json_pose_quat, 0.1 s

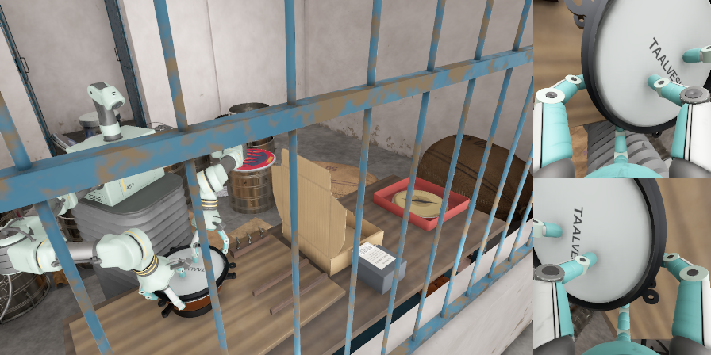R 518 -294 129, -3 38 -93, 8 -92 -38, 89, tips 0 -49 146, 45 31 147, -45 31 147. L 505 -132 128, 4 -38 -92, 9 -92 38, 90, tips 0 49 146, 45 -30 147, -46 -31 146. Base. Camera 1104 -743 822, -44 77 -46, 88 47 -6
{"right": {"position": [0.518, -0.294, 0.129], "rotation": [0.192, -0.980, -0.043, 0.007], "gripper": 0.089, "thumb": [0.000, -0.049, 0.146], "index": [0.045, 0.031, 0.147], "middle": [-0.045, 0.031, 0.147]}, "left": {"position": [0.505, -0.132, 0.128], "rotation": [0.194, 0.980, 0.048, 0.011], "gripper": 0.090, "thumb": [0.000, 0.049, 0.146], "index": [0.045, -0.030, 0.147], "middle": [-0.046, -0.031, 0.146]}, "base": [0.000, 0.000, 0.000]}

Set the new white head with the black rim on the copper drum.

{"right": {"position": [0.518, -0.291, 0.122], "rotation": [0.192, -0.980, -0.045, 0.006], "gripper": 0.075, "thumb": [0.000, -0.050, 0.146], "index": [0.045, 0.026, 0.147], "middle": [-0.044, 0.026, 0.147]}, "left": {"position": [0.505, -0.134, 0.121], "rotation": [0.193, 0.980, 0.048, 0.012], "gripper": 0.075, "thumb": [0.000, 0.048, 0.147], "index": [0.044, -0.025, 0.147], "middle": [-0.045, -0.026, 0.146]}}
